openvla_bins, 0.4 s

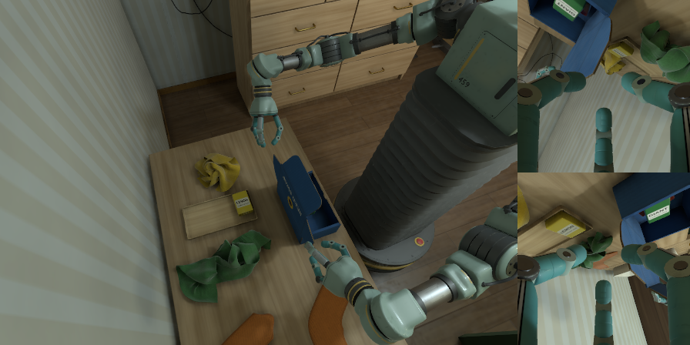R 23 -105 962, 6 97 24, 68 14 -72, 40, tips 0 -28 147, 24 14 147, -24 14 147. L 152 207 743, -38 -31 87, -19 95 25, 40, tips 0 28 146, 24 -14 146, -24 -14 146. Base. Camera 935, -1 -53 -85

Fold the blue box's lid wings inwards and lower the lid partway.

135 134 112 103 149 121 71 128 128 128 128 128 128 128 128 128 128 128 128 128 128 128 72 128 128 128 128 128 128 128 128 128 128 128 128
